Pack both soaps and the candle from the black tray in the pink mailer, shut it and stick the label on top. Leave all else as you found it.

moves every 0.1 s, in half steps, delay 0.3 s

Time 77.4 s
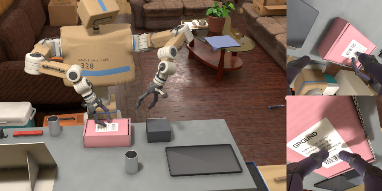C531 R451761614546588493549481585015t500483647i500515647e368685630 L501738614453588490433457439080t500548646i500452647e551666676

R496516501
R499516504
R499514506
Rt500496502
Rt500496503
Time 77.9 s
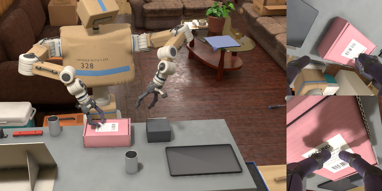C531 R445763613547588492549482585011t500487644i500515647e361686630 L501738614453588490433457439080t500548646i500452647e551665676

Rt500495503
R497498508t500480503i500513500
R493474507t500464502i500525500
R476448501498506502500t500452498i500531500
R450430500497516506500t500471498e468448514
R425434499495524511500t500495499e462440521
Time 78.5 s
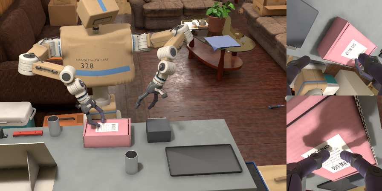C531 R445762613546588493549482585025t500479646i500521647e361686630 L501738614453588490433457439080t500548646i500452647e551666676

R411442497494528515500t500508501
R407448496492530515500
R409452495492532515500
R419458496494528515500
R437466498495522511500
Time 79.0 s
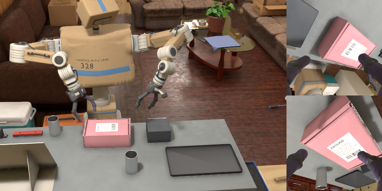C531 R427746612536591480565490575082t500449646i500548647e351673634 L501738614453588490433457439080t500548646i500452647e551666676

R462478499497514506500
R484490500
hold
R498498502500500502500
hold
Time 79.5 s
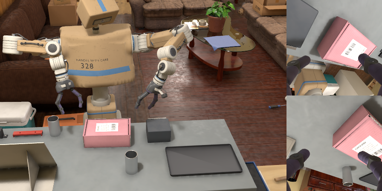C531 R411738610523592470579500561080t500451646i500548647e343665640 L501738614453588490433457439080t500548646i500452647e551666676

hold
hold
hold
hold
hold
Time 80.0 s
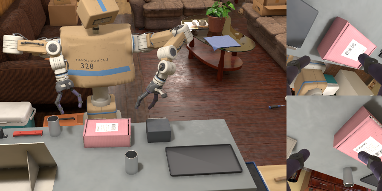C531 R410738611522593470579501561080t500451646i500548647e343665640 L501738614453588490433457439080t500548646i500452647e551666676

hold
hold
hold
hold
hold
